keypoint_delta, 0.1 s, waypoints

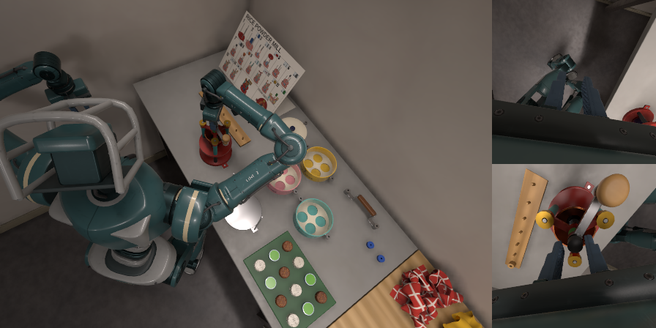R -43 798 543, 0 100 0, -25 0 -97, 32. L -505 789 556, 0 100 0, 84 0 54, 25. Base. Camera 1020, 8 90 43, 100 -9 0

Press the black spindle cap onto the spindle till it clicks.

R499473495508499539489501466 L501500498498499503498499503 B500500500
